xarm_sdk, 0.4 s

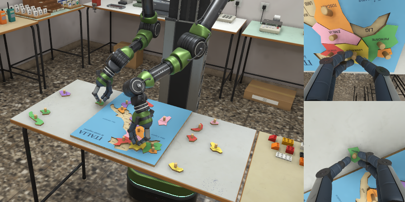R 336 -321 38, -2 -20 -98, -87 49 -8, 16, tips 0 -17 145, 12 16 147, -12 16 147. L 604 -14 40, 8 -12 -99, 29 95 -9, 3, tips 0 11 145, 12 -12 147, -12 -7 146. Base. Camera 1589 337 828, -83 -25 -49, -33 94 6
right.set_servo_cartesian([335.6, -321.0, 38.5, -175.3, -10.7, -120.2])
right.set_gripper_position(107)
right.move_thumb(0.0, -17.1, 145.5)
right.move_index(11.5, 16.3, 147.0)
right.move_middle(-11.5, 15.6, 146.6)
left.set_servo_cartesian([604.1, -13.7, 40.5, -174.6, 6.5, 163.8])
left.set_gripper_position(23)
left.move_thumb(0.0, 10.9, 145.2)
left.move_index(11.5, -12.2, 146.9)
left.move_middle(-11.5, -7.1, 145.6)
base.move(0.0, 0.0, 0.0)

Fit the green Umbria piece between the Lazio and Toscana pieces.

right.set_servo_cartesian([335.3, -320.9, 29.3, -175.3, -10.7, -120.2])
right.set_gripper_position(109)
right.move_thumb(0.0, -16.6, 145.4)
right.move_index(11.5, 16.2, 147.0)
right.move_middle(-11.5, 15.9, 146.7)
left.set_servo_cartesian([604.3, -14.4, 34.5, -174.5, 6.5, 163.8])
left.set_gripper_position(0)
left.move_thumb(0.0, 8.7, 144.7)
left.move_index(11.5, -8.7, 145.8)
left.move_middle(-11.5, -7.2, 145.6)
